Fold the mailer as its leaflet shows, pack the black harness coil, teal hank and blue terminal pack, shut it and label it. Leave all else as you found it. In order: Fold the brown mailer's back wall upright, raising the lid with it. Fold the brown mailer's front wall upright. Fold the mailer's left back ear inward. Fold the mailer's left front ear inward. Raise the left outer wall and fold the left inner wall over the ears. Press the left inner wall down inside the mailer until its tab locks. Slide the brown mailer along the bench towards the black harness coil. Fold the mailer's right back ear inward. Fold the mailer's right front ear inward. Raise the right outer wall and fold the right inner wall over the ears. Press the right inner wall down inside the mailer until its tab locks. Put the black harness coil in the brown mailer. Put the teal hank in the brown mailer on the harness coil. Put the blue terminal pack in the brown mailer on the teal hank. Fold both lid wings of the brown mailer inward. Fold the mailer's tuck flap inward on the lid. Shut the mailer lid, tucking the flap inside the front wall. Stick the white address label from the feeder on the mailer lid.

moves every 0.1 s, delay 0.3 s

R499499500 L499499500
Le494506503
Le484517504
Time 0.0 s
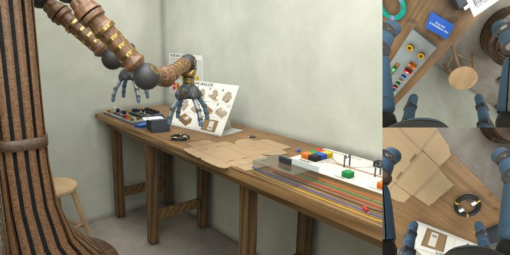C513 R497615772500600500448500585195t500390679i609500679m500609679r391500679e455549677 L410604881500600500552500415195t500610679i610500679m500390679r390500679e404538777

Le477523506
Le475523507
Le475521509
Le476520510
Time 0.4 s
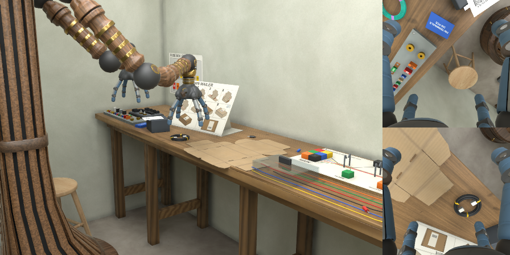C513 R497615772500600500448500585195t500390679i609500679m500609679r391500679e455549677 L410604881499600500552501415195t500610679i610500679m500390679r390500679e398545778

Le476518510
Le476516511
Le477514511
Le478513512
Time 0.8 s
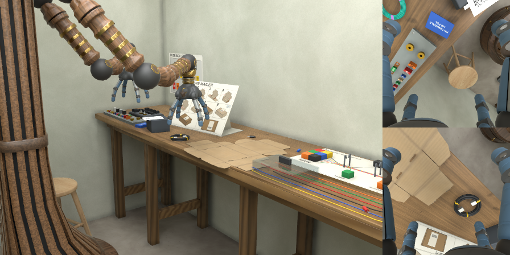C513 R497615772500600500448500585195t500390679i609500679m500609679r391500679e455549677 L410604881499600500552501415195t500610679i610500679m500390679r390500679e386554781

Le479512512
Le481510512
R499499499 Le482508512
Le483507512
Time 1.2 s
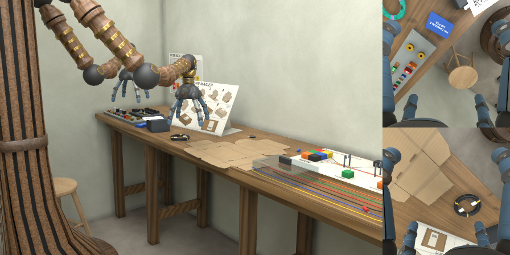C513 R497615772500600500448500585195t500390679i609500679m500609679r391500679e455549677 L410604881499600500552501415195t500610679i610500679m500390679r390500679e376561786

Le484506511
Le485506511
Le486505511
Le487504510
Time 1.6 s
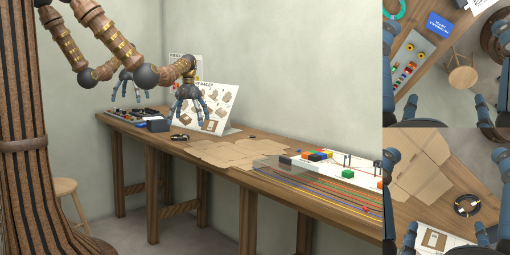C513 R497615772500600500448500585195t500390679i609500679m500609679r391500679e455549677 L410604881499600500552500415195t500610679i610500679m500390679r390500679e367564791

Le488503510
Le488502510
hold
hold
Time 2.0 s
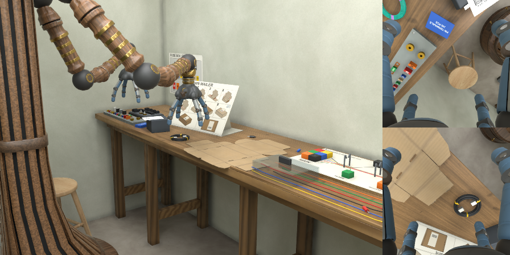C513 R497615772500600500448500585195t500390679i609500679m500609679r391500679e455549677 L410604881499600500552500415195t500610679i610500679m500390679r390500679e360567795

hold
hold
R487501490504507501500t500505500i495500500m500495500r505500500 L503505488504506497500t500494500i494500500m500506500r506500500
R474502481508513501500t500511500i489500500m500489500r511500500 L507511477509512495500t500489500i489500500m500511500r511500500
R468502477510515501500t500511500i489500500m500489500r511500500 L507513472510514494500t500489500i488500500m500512500r512500500
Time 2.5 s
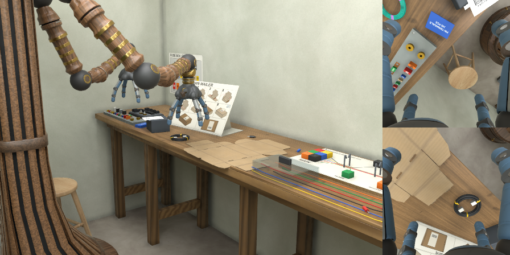C513 R497615772500600500448500585195t500390679i609500679m500609679r391500679e455549677 L410604881500600500552500415195t500610679i610500679m500390679r390500679e358567796

R470500479508515502500t500509500i489500500m500489500r511500500 L507511473510514494500t500491500i489500500m500511500r511500500
R474499484505514503500t500506500i489500500m500489500r511500500 L507512477509513494500t500494500i489500500m500511500r511500500
R477499486503513503500t500505500i489500500m500489500r511500500 L508513480508512495500t500495500i489500500m500511500r511500500
R477499486502513503500t500506500i489500500m500489500r511500500e462515496 L508513481507511495500t500494500i489500500m500511500r511500500
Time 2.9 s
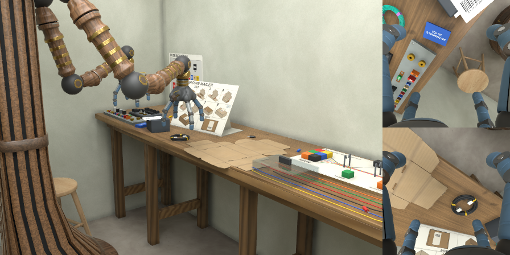C513 R486615765500599512465488593176t500402679i598500679m500598679r402500679e435562666 L413609872508599511537508407176t500598679i597500679m500403679r403500679e341573788

R477497486501513503500t500507500i489500500m500489500r511500500 L507511480507512494500t500493500i496500500m500504500r504500500
R477495485500513504500t500508500i489500500m500489500r511500500 L506510479508512494500t500492500i496500500m500504500r504500500
R476493485499514505500t500508500i489500500m500489500r511500500e475507499 L506511478508512495500t500492500i496500500m500504500r504500500e468500491
R477493485499514505500t500509500i489500500m500489500r511500500e488502490 L506511478508512495500t500501500i494500500m500506500r506500500e470499490
